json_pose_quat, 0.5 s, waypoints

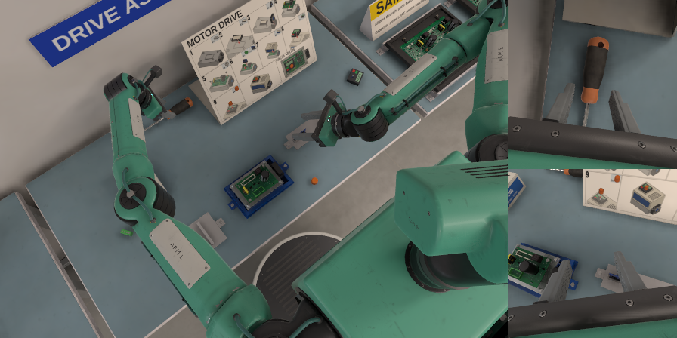R 447 -165 157, 65 35 -68, 47 -88 -1, 58. L 792 90 52, -2 -42 -91, -100 4 0, 48. Base. Camera 174 228 1064, 27 -22 -94, -62 -79 1
{"right": {"position": [0.447, -0.165, 0.157], "rotation": [0.104, -0.889, -0.219, -0.389], "gripper": 0.058}, "left": {"position": [0.792, 0.090, 0.052], "rotation": [0.156, 0.676, -0.705, 0.150], "gripper": 0.048}, "base": [0.000, 0.000, 0.000]}

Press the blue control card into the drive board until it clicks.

{"right": {"position": [0.468, -0.199, 0.073], "rotation": [0.006, -0.945, 0.004, -0.328]}}
